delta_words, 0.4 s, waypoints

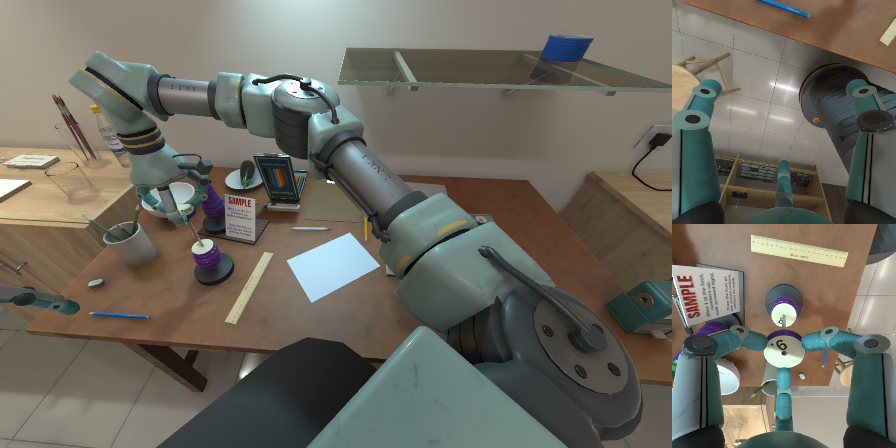R -320 345 400, 0 100 0, -57 1 -82, 42, tips 0 -28 133, 25 15 132, -25 15 132. L -449 337 126, 0 100 0, 75 0 66, 142, tips 0 82 147, 71 -41 147, -71 -41 147. Base. Head -41 43. Camera 547, 0 69 73, 100 0 0

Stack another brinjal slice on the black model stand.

R right 1 down 16 away 1 tipaway 0 close 15t500507496i493496497m507496497 L right 0 tipaway 0 B500500500
